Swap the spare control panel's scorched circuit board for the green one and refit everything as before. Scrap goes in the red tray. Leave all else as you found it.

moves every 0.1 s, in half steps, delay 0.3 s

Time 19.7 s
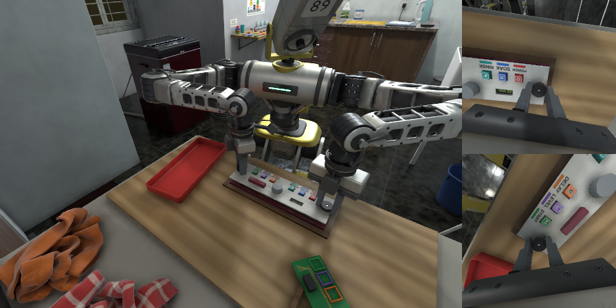C536 R505612382500600500534500406027e442558417 L556612343500600500580500440027e628553355

R500500500500386500500 L499498502500386500500
R500500500500388500500 L500500500500388500500
R500500500500388500500e500504500 L500498500500388500500e499490502
R500500500500386500500 L500498500500386500500
R500500500500388500500 L500498500500390500500
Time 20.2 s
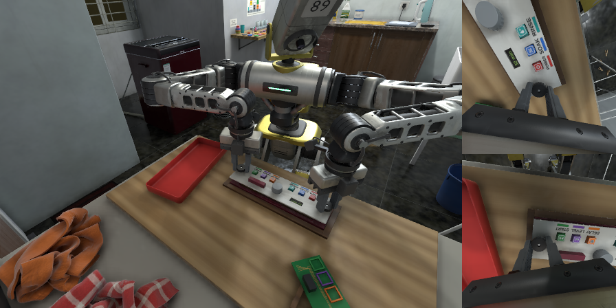C536 R505612382500600500598500481027e442561417 L556612343500600500592500539027e627551355

R500500500500406500500 L500498500500406500500
R500500500500432500511 L500498500500430500511e499492502
R500500500500486500500 L500498500500484500500
R500500500500540500500 L500500500500540500500
R500500500500582500500e499488502 L500502500500582500500
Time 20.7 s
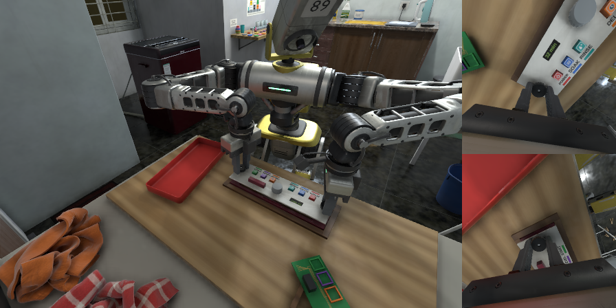C536 R505612382500600500573500568030e442563417 L556612343500600500523500597027e627550355

R500500500500602500500 L500500500500604500500
R500498500500612500500 L500500500500612500500e498502499
R500500500500614500500 L500500500500614500500
R500500500500614500500 L500500500500614500500
R500500500500612500500e499490502 L500500500500612500500
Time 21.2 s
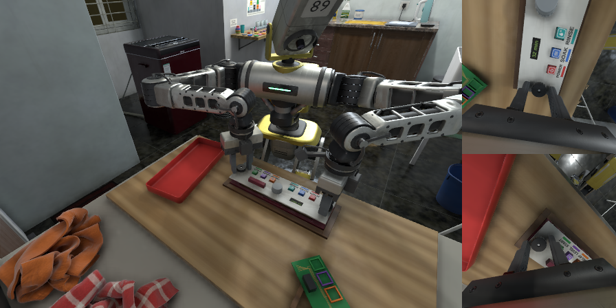C536 R505612382500600500598500520038e442562417 L556612343500600500570500571038e627551355

R500500500500612500500 L500500500500612500500
R500500500500614500500 L500500500500614500500e500500500
R500500500500614500500 L500500500500614500500
R500500500500614500500e499490502 L500500500500614500500
R500500500500612500500 L502500501500612500500
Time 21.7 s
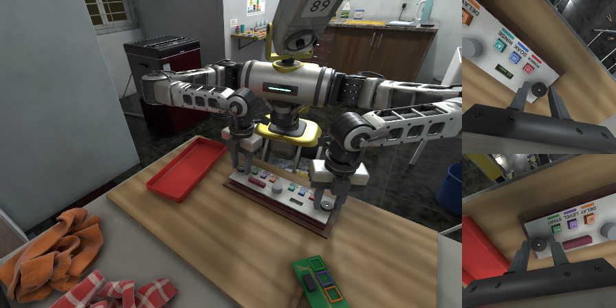C536 R505612382500600500567500426038e442560417 L556612343500600500597500475038e627552355

R500500500500612500500 L500500500500612500500
R500500500500614500500e498486504 L500500500500614500500
R500500500500614500500 L500500500500614500500
R500498500500612500500 L500500500498612499500e498500499
R502500501500612500500 L500500500498612499500
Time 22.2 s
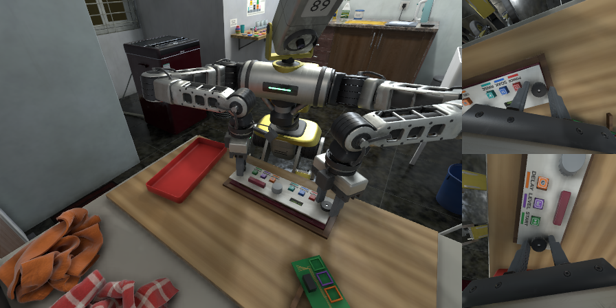C536 R505612382500600500470500405038e442558417 L556612343499600500528500404038e628554355

R500500500500614500500e501486503 L500500500500614500500
R500500500500614500500 L500500500500614500500
R500500500500614500500 L500500500500614500500e498502499
R500500500500612500500 L500500500500614500500
R500500500500612500500e501484503 L500500500500612500500
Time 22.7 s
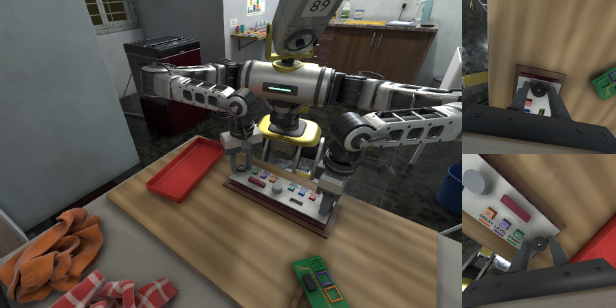C536 R505612382500600500403500478038e442554418 L556612343500600500431500427038e628555354

R500500500500614500500 L500500500500612500500
R500500500500614500500 L500500500500614500500
R500500500500614500500e503482503 L500500500500614500500e500500500
R500500500500614500500 L500500500500612500500
R500498500500610500500 L500500500500610500500
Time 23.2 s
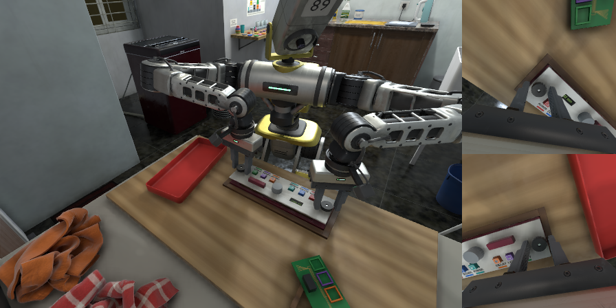C536 R505612382500600500431500573038e443550418 L556612343500600500402500522038e628557354

R500500500500594500500 L500500500500596500500
R500500500500572500500 L500500500500574500500
R500500500500542500500 L500500500500542500500
hold
hold
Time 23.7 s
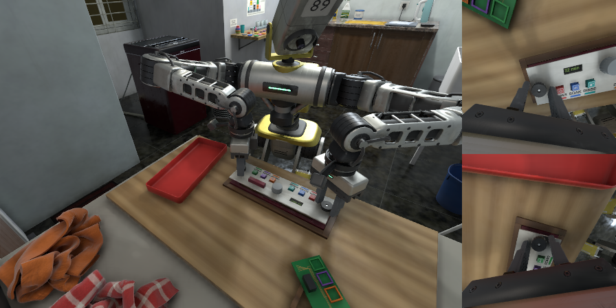C536 R505612382500600500519500598038e444547419 L556612343500600500461500592038e628558354

hold
R499500502500472500482e499498502 L500500500500472500482e501492503
R499500502500442500500 L500500500500442500500
R500500500500414500500 L500500500500414500500
R500500500500396500500 L500498500500396500500
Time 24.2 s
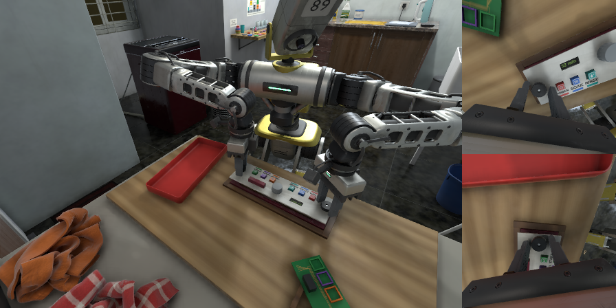C536 R505612382500600500529500596038e444546419 L556612343500600500471500596038e628559354

R500500500500388500500e496512498 L500498500498388499500e499490502
R500500500500388500492 L500498500498388499492
R500500500500388500500 L500498500500388500500
R500500500500386500500 L500500500500386500500e502496501
R500500500500386500500 L500498500500386500500
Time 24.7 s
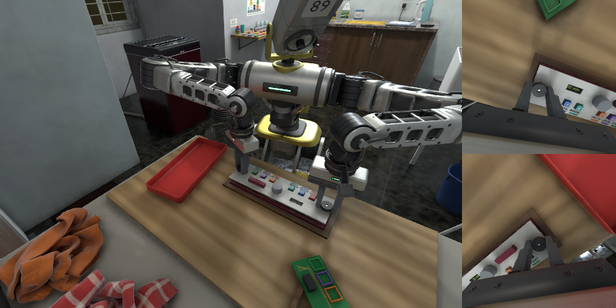C536 R505612382500600500446500584028e443549419 L556612343500600500408500540027e628557354

R500500500500386500500 L500498500500386500500
R500500500500388500500e498510499 L500498500500386500500e499490502
R500500500500388500500 L500498500500388500500
R500500500500386500500 L500498500500388500500
R500500500500386500500 L500498500500386500500
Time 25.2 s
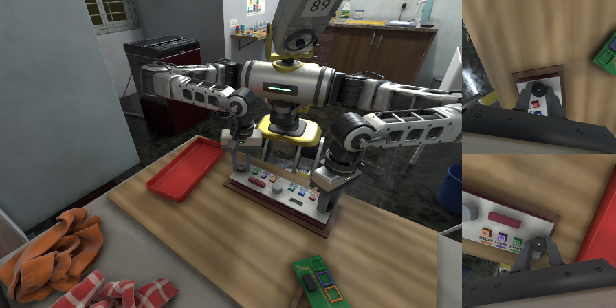C536 R505612382500600500400500496028e442553418 L556612343500600500419500441027e628556354

R500500500500386500500e498508499 L500498500500386500500e497490501
R500500500500386500500 L500498500500386500500
R500500500500386500500 L500498500500388500500
R500500500502388501500 L500498500500388500500e499492502
R500500500502388501500e501506498 L500498500500386500500
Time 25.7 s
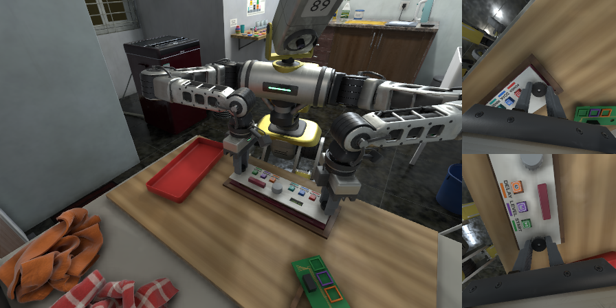C536 R505612382500600500453500412028e442556418 L556612343500600500510500400027e628554354

R502500501500386500500 L500498500500386500500
R502500501500386500500 L500498500500386500500
R502500501502386501500 L500498500500386500500e497490501
R500500500502386501500 L500498500500386500500
R500500500500388500500e503504497 L499498502500388500500
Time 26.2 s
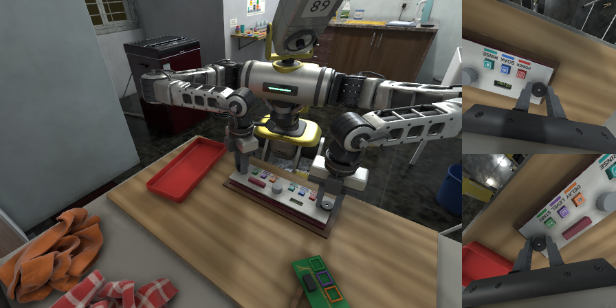C536 R505612382500600500552500415028e442559417 L556612343500600500591500458027e627553355

R500500500500388500500 L499498502500388500500
R500500500500386500500 L499498502500386500500e499490502
R500500500500386500500 L499498502500386500500
R500500500500390500500 L498498499500390500500
R500500500500406500500 L498498499500406500500
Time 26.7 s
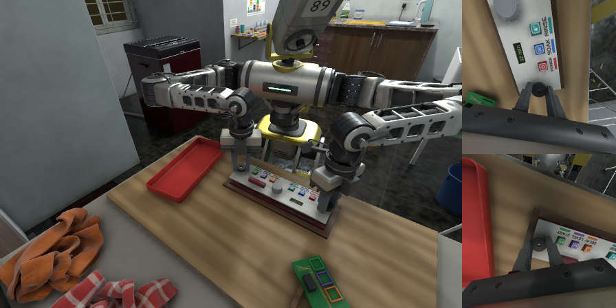C536 R505612382500600500600500501028e442561417 L556612343500600500582500557027e627551355

R500500500500430500511e501498498 L500498500500432500511e499492502
R500500500500484500500 L499500502500486500500
R500500500500540500500 L499500502500540500500
R500500500500582500500 L500500500500582500500
R500500500500604500500 L503500499500604500500e502502501
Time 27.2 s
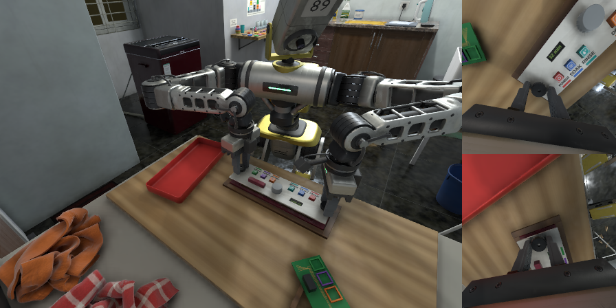C536 R505612382500600500568500573039e442563417 L556611343500600500517500599038e627549355

R500500500500612500500 L502502501500612500500
R500500500500614500500e502484501 L500500500500612500500
R500500500500614500500 L500500500500612500500
R500498500500614500500 L500500500500612500500
R500500500500612500500 L500500500500614500500e503506499
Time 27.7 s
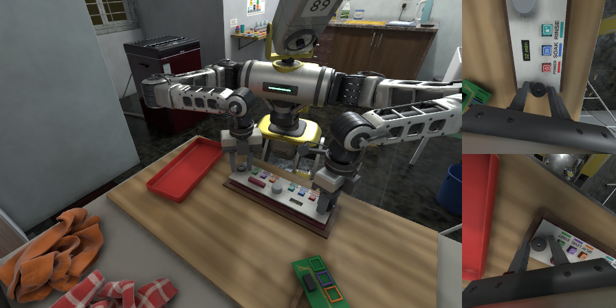C536 R505612382500600500600500499039e442562417 L556612343500600500584500555038e627550355

R500500500502612501500 L500500500500614500500
R502500501500614500500 L500500500500614500500
R500500500500614500500e502488501 L500500500501612498500e503504499
R499500502500612500500 L501500498500612500500
R500500500500612500500 L500500500500614500500
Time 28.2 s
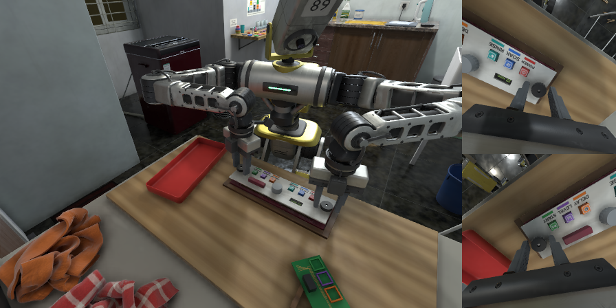C536 R505612382500600500550500413039e442559417 L556612343500600500590500456038e628552355

R500500500500614500500e502488501 L500500500500614500500e500502500
R500500500500614500500 L500500500500614500500
R500500500500614500500 L500500500500612500500
R500500500500612500500e502488501 L500500500500612500500
R500500500500612500500 L500500500500614500500
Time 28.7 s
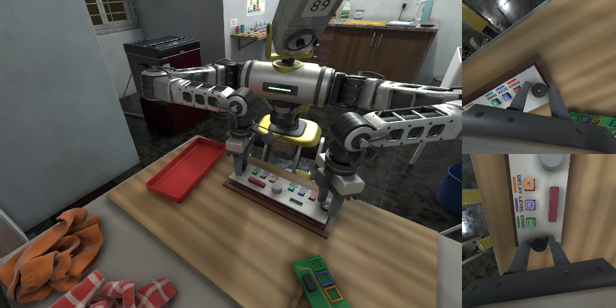C536 R505612382500600500451500413039e442557418 L556612343500600500507500400038e628554355

R500500500500614500500e501484503 L500500500500614500500e500500500
R500500500500614500500 L500500500500612500500
R500498500500614500500 L500498500499612502500
R500500500500612500500e501484503 L500500500500614500500
R500500500500612500500 L500500500500614500500
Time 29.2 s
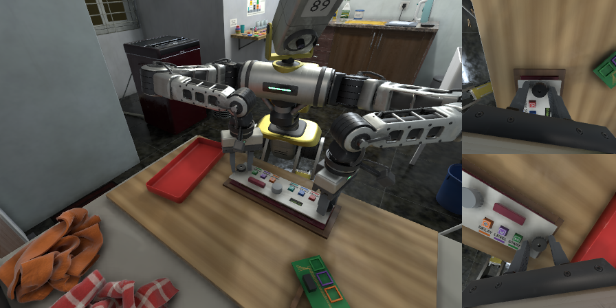C536 R505612382500600500400500498039e442553418 L556612343500600500418500443038e628556354

R500500500500614500500 L500502500500614500500e500500500
R500500500500614500500 L500500500500614500500
R500500500498614499500e502482505 L500498500500614500500
R500500500498610499500 L500500500500610500500
R500500500500594500500 L500500500499594502500
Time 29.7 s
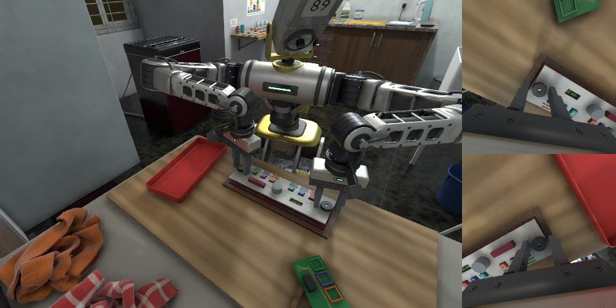C536 R505612382500600500448499585039e443550418 L556612343500600500409500542038e628557354

R500500500500574500500 L500500500500572500500
R500500500500542500500 L500500500500542500500e502496501
hold
hold
hold
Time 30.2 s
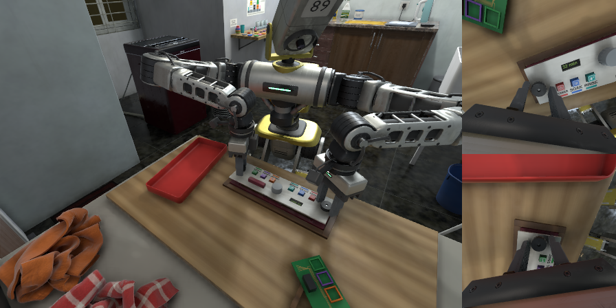C536 R505612382500600500528500596039e444546419 L556611343500600500470500595038e628558354

R500500500500472500482 L500500500500472500481
R500500500500442500500e498506499 L500500500500442500500
R500500500500414500500 L500500500500414500500
R500500500500398500500 L500500500500396500500
R500500500500390500500e496514498 L500500500500388500500e499492502
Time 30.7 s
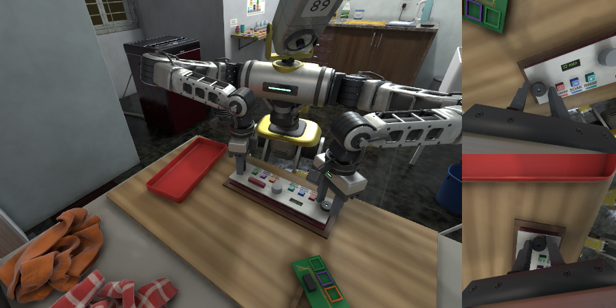C536 R505612382500600500517500598028e444546419 L556611343500600500460500592028e628558354

R500500500500386500492 L500500500500388500500
R500500500500386500500 L500500500500388500500
R500500500500386500500 L501500498500386500500
R501500498500386500500e499510497 L501500498500386500500e499492502
R501500498500388500500 L501500498500386500500
